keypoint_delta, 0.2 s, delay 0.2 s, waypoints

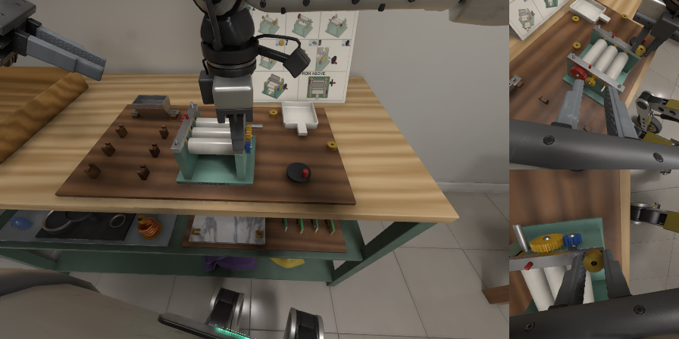R -29 233 269, 0 100 -1, 8 -1 -100, 22. L -242 126 311, 72 64 27, 36 0 -93, 26. Base. Head 14 50. Camera 1166, 0 77 64, 100 0 0

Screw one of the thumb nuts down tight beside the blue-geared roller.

R500500500475501502524501498 L501500500499501500499501500 B500500500
